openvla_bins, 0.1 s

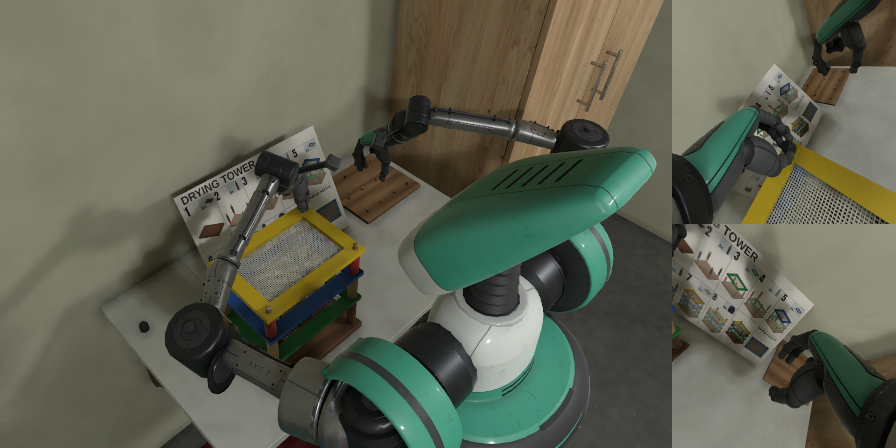R 87 -128 1352, 1 73 69, -71 -48 51, 46, tips 15 16 125, 24 77 125, 6 77 125, -10 41 66, -22 39 60. L -74 -45 1223, 15 67 72, 12 71 -69, 11, tips 15 -35 123, 25 -61 125, 6 -60 125, -10 -43 56, -22 -42 51. Base. Camera 1139, 2 -70 -71

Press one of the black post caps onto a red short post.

128 128 128 128 128 128 122 128 128 128 128 128 128 128 128 128 128 128 128 128 128 128 128 129 129 128 128 128 0 128 129 129 128 128 128 128 128 128 128 128 128 128 128 128 128 128 128
